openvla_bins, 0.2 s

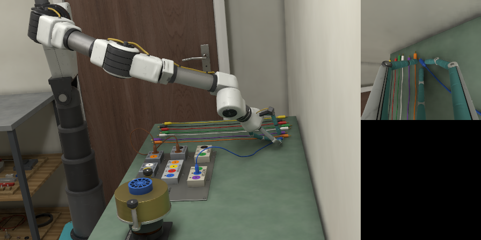R 346 61 1761, 65 39 65, -40 91 -14, 23, tips 0 -17 199, 15 10 200, -15 10 200. Base. Camera 664, -11 -94 -31

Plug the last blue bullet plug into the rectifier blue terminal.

128 130 129 128 128 128 39 128 128 128 128 128 128 128 128 128 128 128 128
